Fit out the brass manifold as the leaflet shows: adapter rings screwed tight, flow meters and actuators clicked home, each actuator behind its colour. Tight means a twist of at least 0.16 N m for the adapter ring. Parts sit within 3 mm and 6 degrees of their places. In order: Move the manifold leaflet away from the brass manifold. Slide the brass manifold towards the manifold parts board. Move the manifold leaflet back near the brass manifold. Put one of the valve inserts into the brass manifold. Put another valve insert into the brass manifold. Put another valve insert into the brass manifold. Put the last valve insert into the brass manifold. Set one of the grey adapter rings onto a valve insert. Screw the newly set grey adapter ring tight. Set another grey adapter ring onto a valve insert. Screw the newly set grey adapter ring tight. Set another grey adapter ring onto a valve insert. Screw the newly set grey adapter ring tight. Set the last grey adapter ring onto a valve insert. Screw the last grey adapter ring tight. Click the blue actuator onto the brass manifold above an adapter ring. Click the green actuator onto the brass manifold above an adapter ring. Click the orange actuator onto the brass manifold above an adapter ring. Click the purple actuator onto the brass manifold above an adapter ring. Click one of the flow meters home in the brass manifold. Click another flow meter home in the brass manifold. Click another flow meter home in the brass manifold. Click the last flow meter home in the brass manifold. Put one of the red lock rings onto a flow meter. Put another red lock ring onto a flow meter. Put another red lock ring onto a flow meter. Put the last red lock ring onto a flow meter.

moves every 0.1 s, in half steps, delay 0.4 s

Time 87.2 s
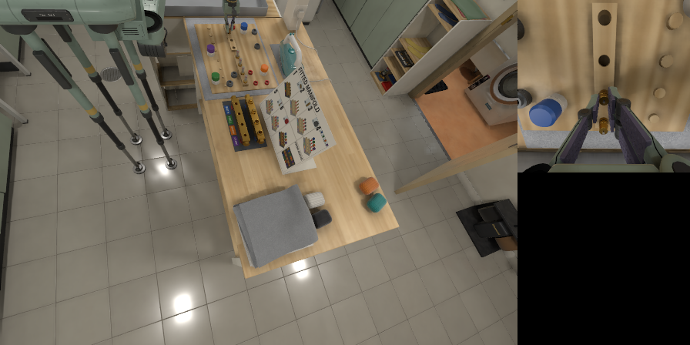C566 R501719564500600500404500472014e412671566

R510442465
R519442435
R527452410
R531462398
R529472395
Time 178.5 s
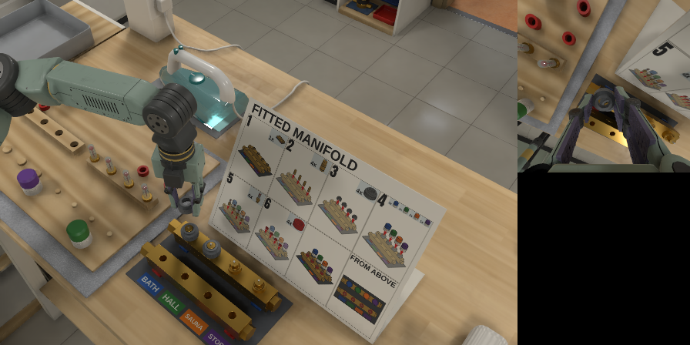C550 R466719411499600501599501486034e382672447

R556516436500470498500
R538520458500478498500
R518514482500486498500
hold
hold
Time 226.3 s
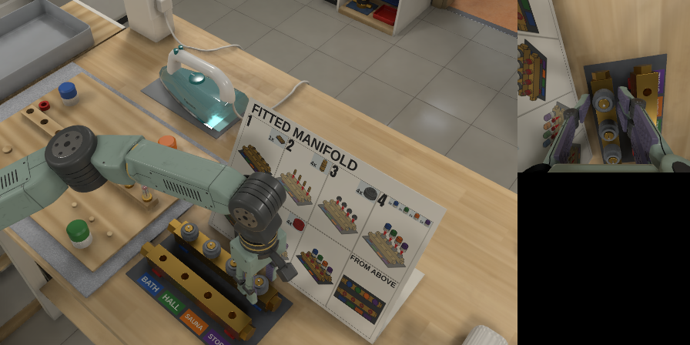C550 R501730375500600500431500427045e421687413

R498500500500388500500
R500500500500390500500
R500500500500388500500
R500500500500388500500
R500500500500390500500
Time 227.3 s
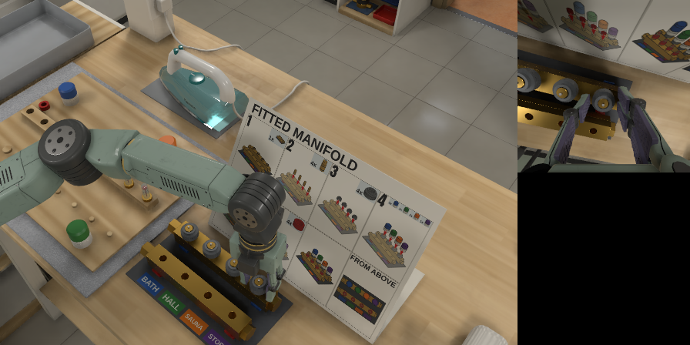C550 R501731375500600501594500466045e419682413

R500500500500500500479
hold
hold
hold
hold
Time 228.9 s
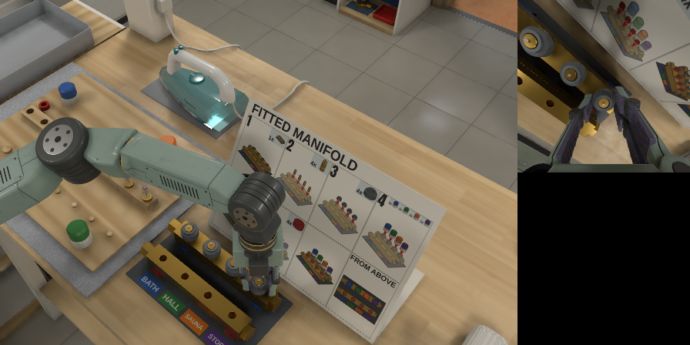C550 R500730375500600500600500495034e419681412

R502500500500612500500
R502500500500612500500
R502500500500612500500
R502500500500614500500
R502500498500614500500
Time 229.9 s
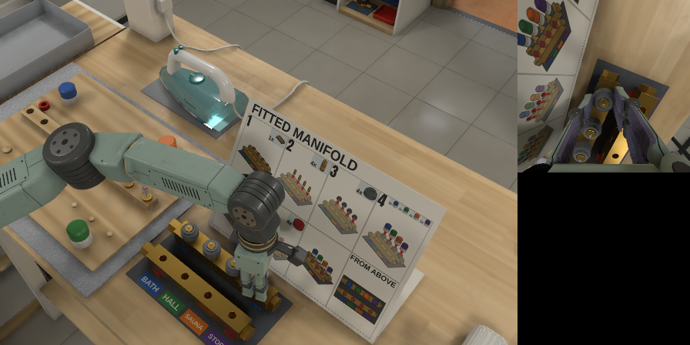C550 R500730376500600500456500410034e420686414

R500500498500614500500
R500500498500612500500
R500500498500614500500
R500500498500612500500
R500500498500612500500
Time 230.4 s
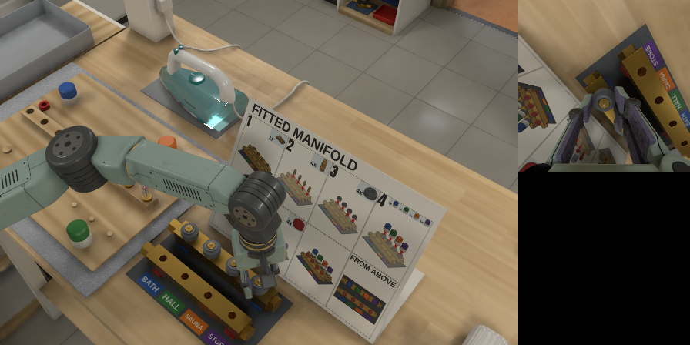C550 R501731376500600500401500488034e421687413

R500500498500610500500
R500500500500610500500
R500500500500604500515
R500500500500570500511
hold
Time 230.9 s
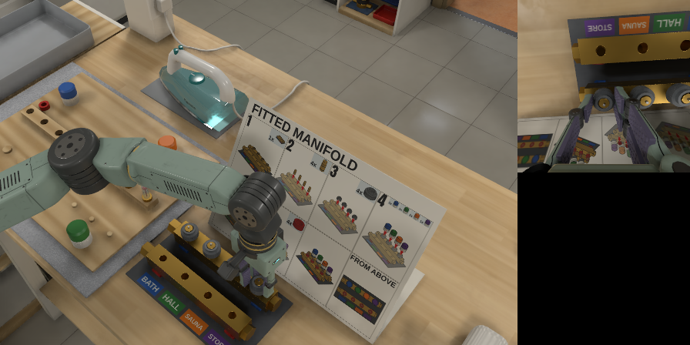C550 R501731375500600500436500577034e421689413

hold
R500500500500500500500
hold
hold
hold
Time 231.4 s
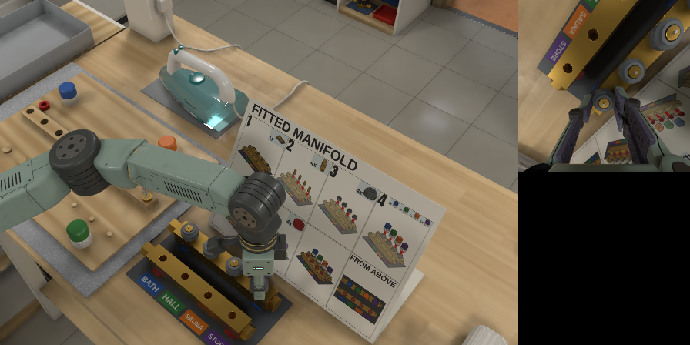C550 R501731375500600500500500600034e421690413

R500500500500492500500
R500500500500454500500
R500500500500412500500
R500500500500388500500
R500500500500384500500
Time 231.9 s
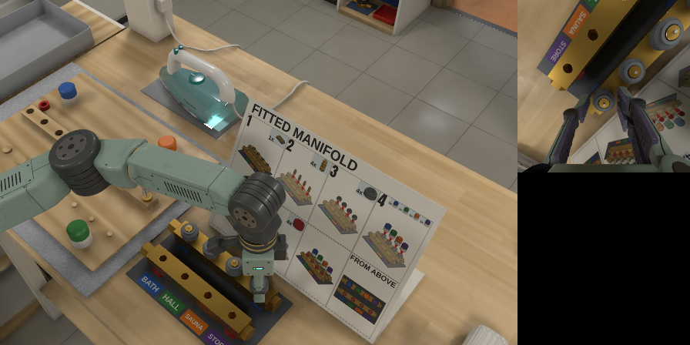C550 R501731375500600500500500600045e421690413

R500500500500384498500e498502504
R500500500500382498500
R500500500500382500500
R500500500500386500500
R500500500500386500500
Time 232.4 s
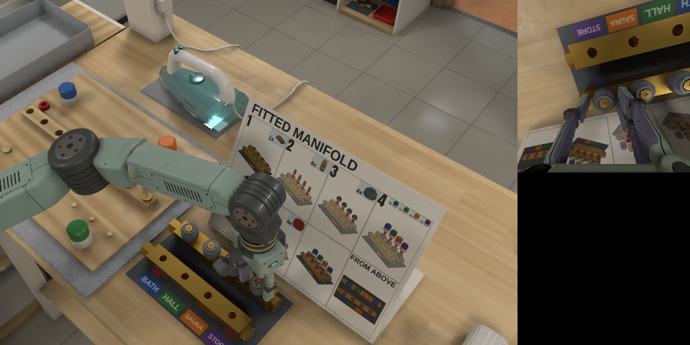C550 R501731375500600500434500575045e421688413

R500500500500382498500
R500500500500384498500
R500500500498384500500
R500500500498382500500
R500500500500386500500
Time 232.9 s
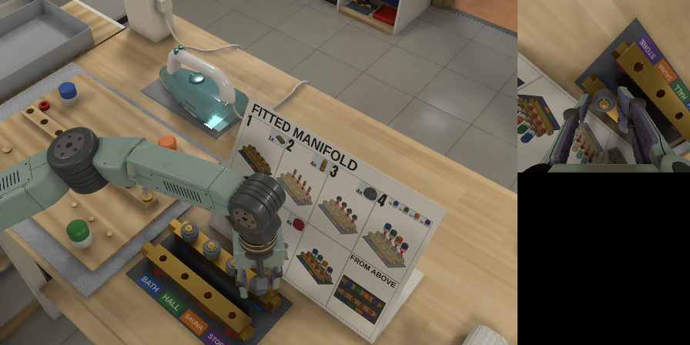C550 R501731375500600501402500482045e421688413

R500500500500386500500
R500500500500384500500
R500500500500382500500
R500500500500386500500
R500500500500386500500
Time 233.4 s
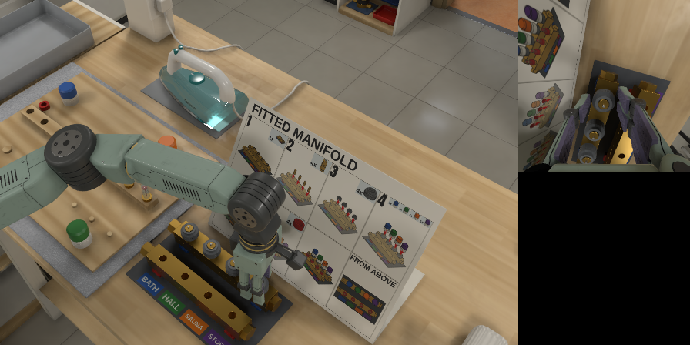C550 R501731375500600500466500406045e420686413

R500500500500384500500
R500500500500384500500
R500498500500386500500
R500500500500384500500
R500500500500384500500
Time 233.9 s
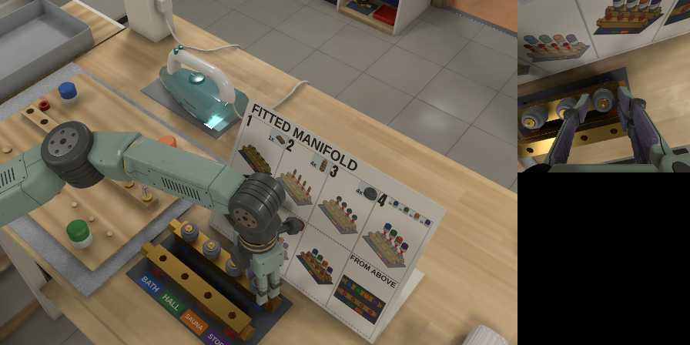C550 R501731375500600500563500422045e420684413

R500500500500382498500
R500498500500390498500
R500500500500430500500
R500500500
hold
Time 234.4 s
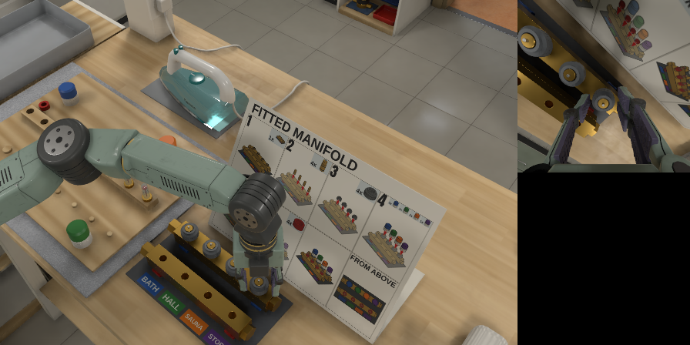C550 R501731375500600500599500514045e419681412

R500500500500500500479
R500500500
hold
hold
hold
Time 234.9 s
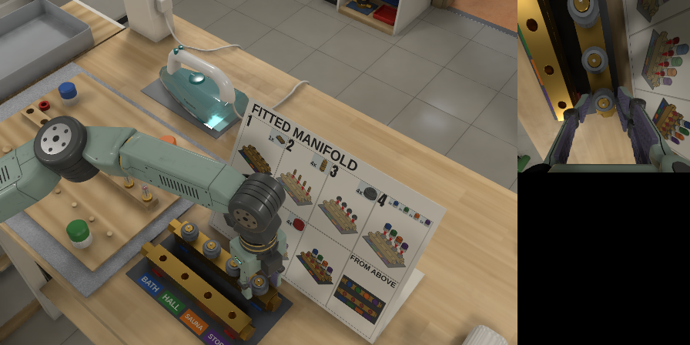C550 R501731375500600500579500561045e418679412

hold
hold
hold
hold
hold
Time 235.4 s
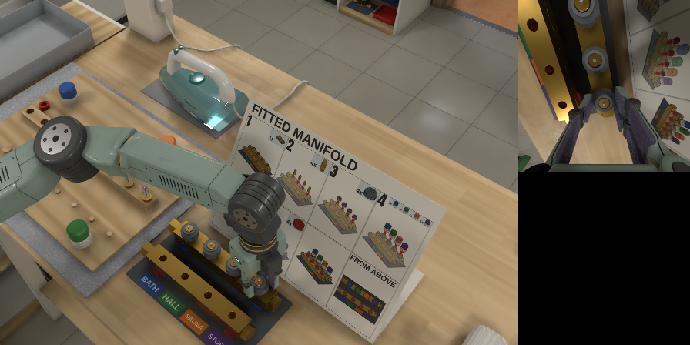C550 R501731375500600500579500561034e419679412

R500500502500542500500
R500500502500586500500
R500500502500608500500
R502500502500608500500
R502500500500610500500
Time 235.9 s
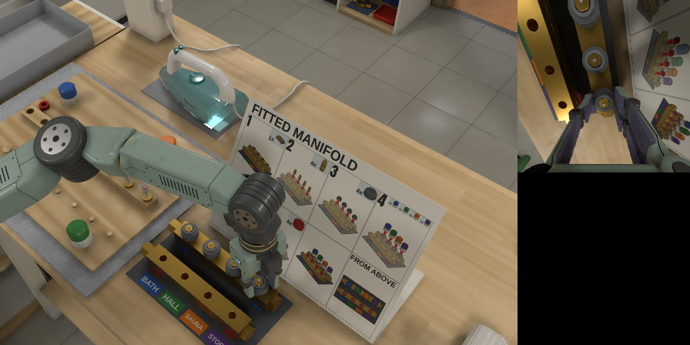C550 R501731375500600500579500561034e419679412

R502500500500610500500
R502500500500610500500
R502500500500610500500
R502500500500610500500
R502500500500604500500
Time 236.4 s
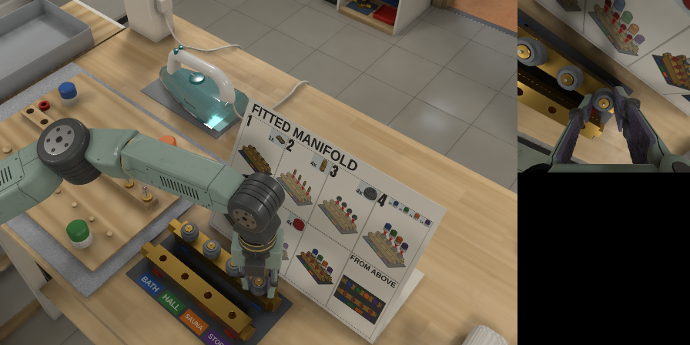C550 R500731375500600500598500481034e419682413

R502500500500580500500
R502500500500552500500
R502500500500538500500
R502500498500536500500
R502500498500538500500
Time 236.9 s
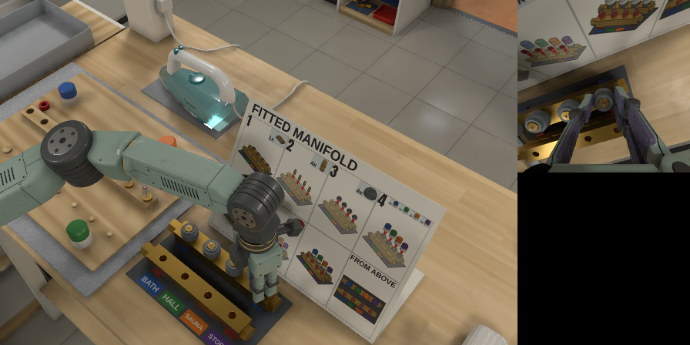C550 R500731375500600500540500408034e419684414

R502500498500542500500
R502500498500566500500
R502500498500590500500
R502500498500604500500
R502500498500610500500
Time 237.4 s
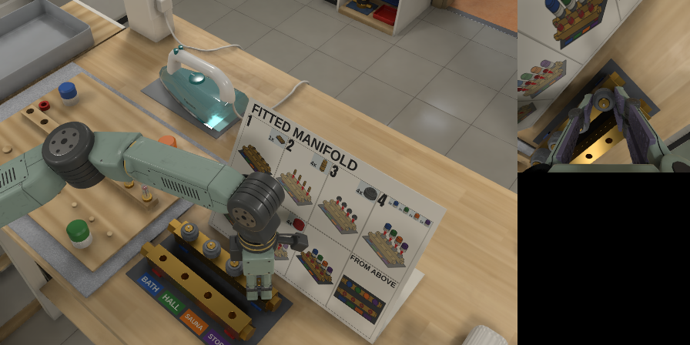C550 R500731376500600500502500400034e420685414

R502500498500610500500
R502500498500610500500
R502500498500608500500
R500500498500610500500
R500500498500612500500
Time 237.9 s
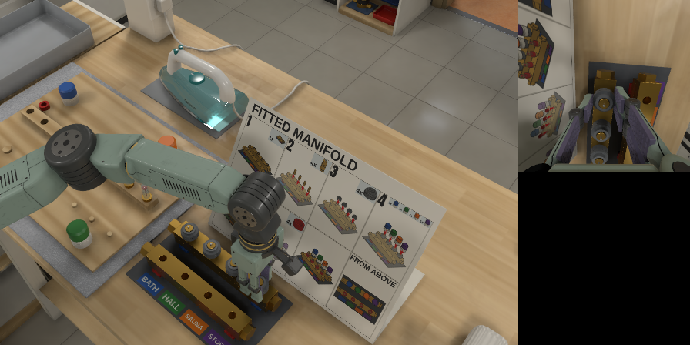C550 R500731376500600500433500426034e420686414

R500500498500604500500
R500500498500580500500
R500500498500554500500
R500500500500498500500
hold
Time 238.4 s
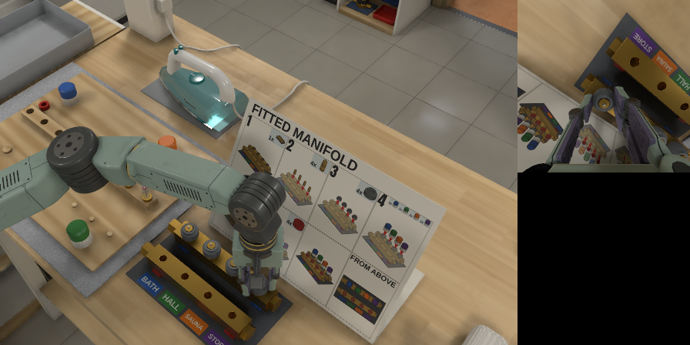C550 R501731376500600500401500514034e421688414

hold
hold
hold
R500500500500514500500
R500500500500530500500
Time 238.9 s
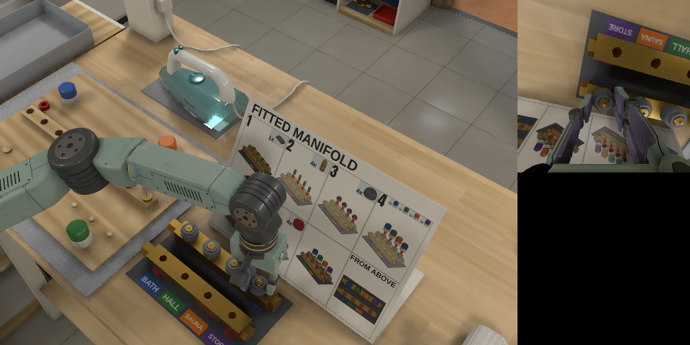C550 R501731376500600500410500543034e421688413

R500500500500538500500
R500500500500534500500
R500500500500522500500
hold
hold
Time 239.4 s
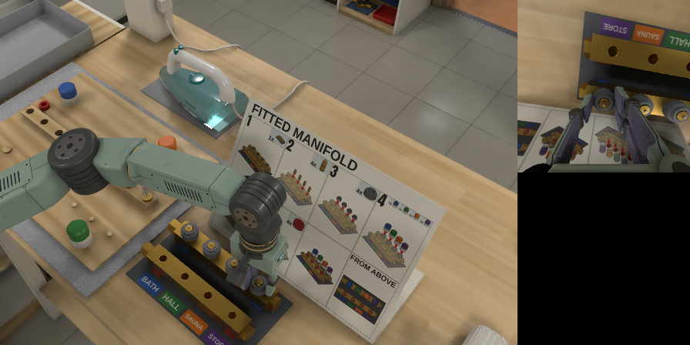C550 R501731376500600500416500554034e421689413

R500500500500502500514
R500500500500502500512
hold
hold
R500496500
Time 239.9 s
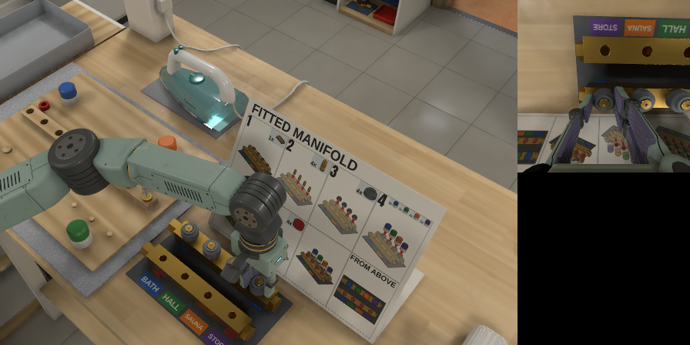C550 R501731376500600500423500564034e421689413

R500476500
R498452502500500500514
R492444508500498500500
R484450516500494500500
R464466540500484500500
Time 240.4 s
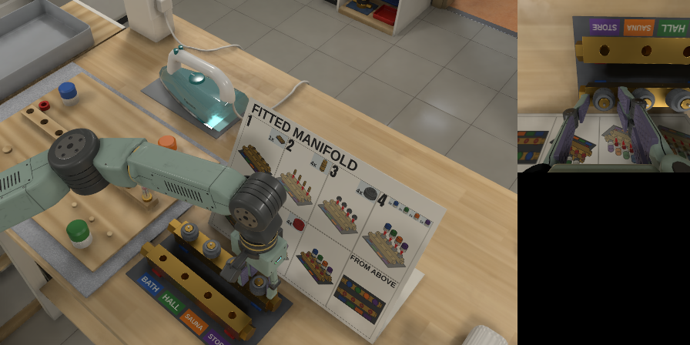C550 R501730376500600500424500565046e421689413

R442478564500476500500
R428486582500470500500
R422488588500470500500
R420492586500470502500
R418494588500470502500
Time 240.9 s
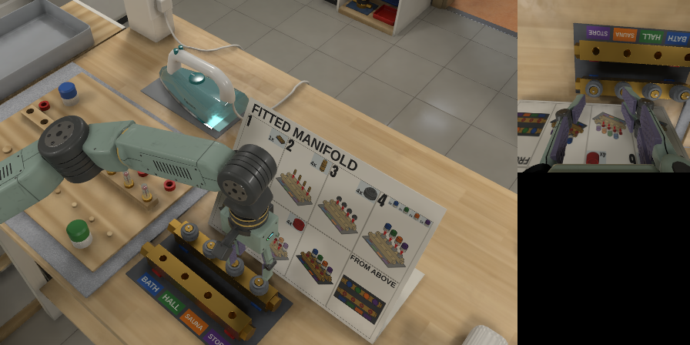C550 R496719381500600500419500559060e418683416

R420498588498472502500
R420498588498474502500
R420498590500474502500
R418498590500472502500
R420500586500472502500e400480540
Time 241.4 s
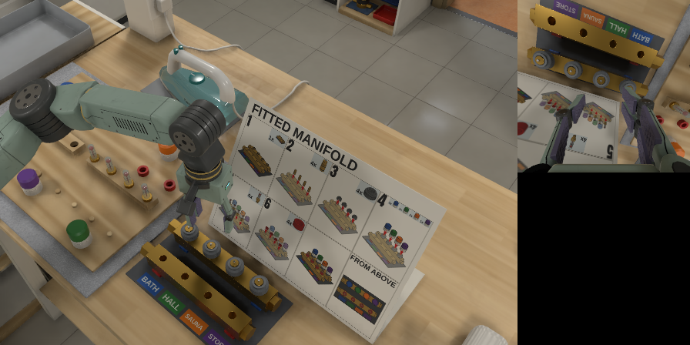C550 R476716404501600501407500536060e399681439

R420500588500472502500e396478534
R418500590500474502500e400486528
R418502590500474502500e404504526
R420502590500474500500
R422500586500474500500
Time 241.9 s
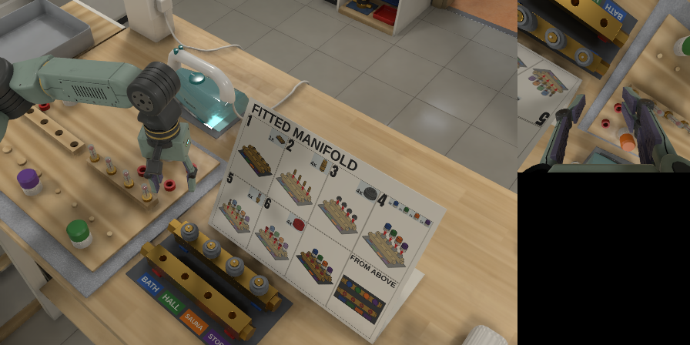C550 R456716426501600500401501513060e376680454

R420502588500474502500
R420504586500474502500
R420504588500474502500
R422502586500474500500
R422502586500474500500e428490490
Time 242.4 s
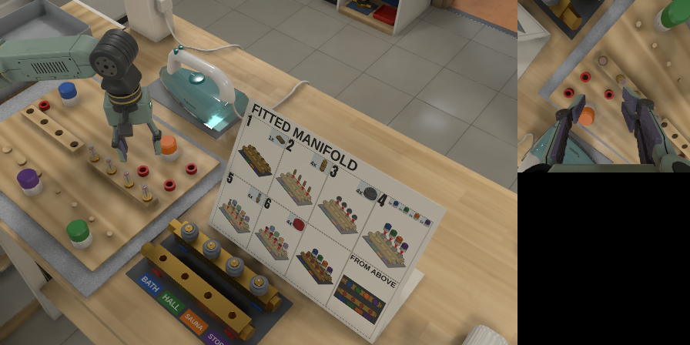C550 R435716449501600500401501489060e351680460

R422504586500474502500e430476482
R422506586502472502500e440482482
R420506588502472500500
R420508588500472500500
R422508586500472500500
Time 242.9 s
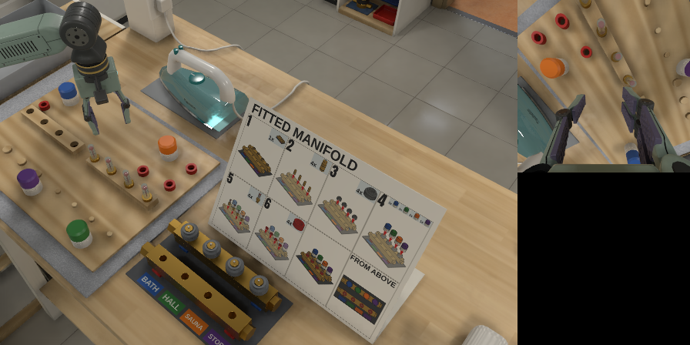C550 R415717472501600499406500466060e330681461

R420510588500470500500
R422512586502470502500
R424514584502470502500
R430516578502470500500
R444520562500472500500
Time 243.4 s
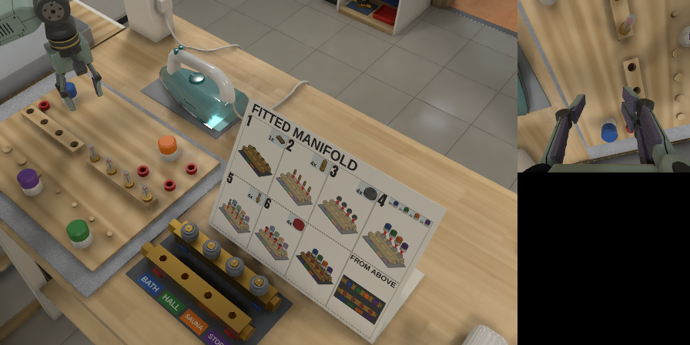C550 R395719495501600499417500444060e317681457

R464520540500480500500
R482514520502488502500
hold
hold
hold
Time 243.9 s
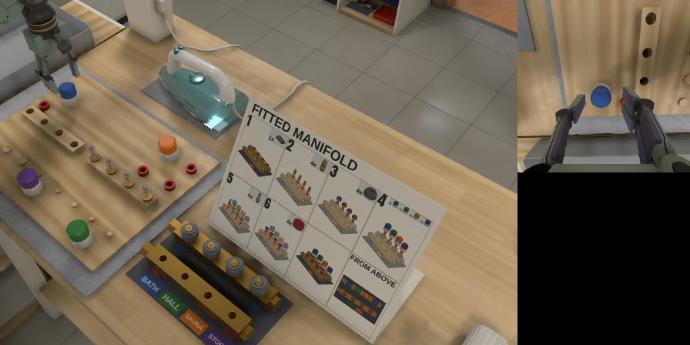C550 R378723514501600499435500424060e312683457

hold
hold
R504514502
R508528504
R508538502
R504536502
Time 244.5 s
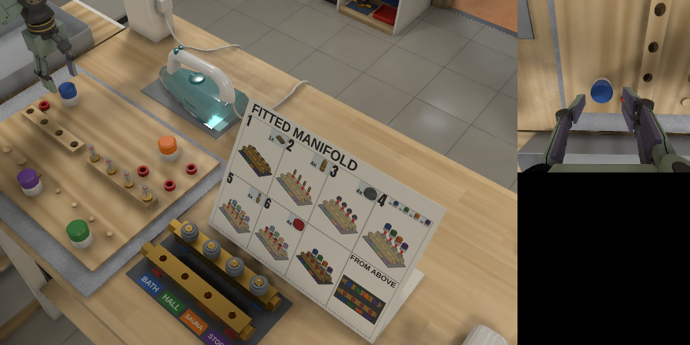C550 R376724516500600500437500422060e311684457

R500528500
R498518500
R500508500
R500502500
hold
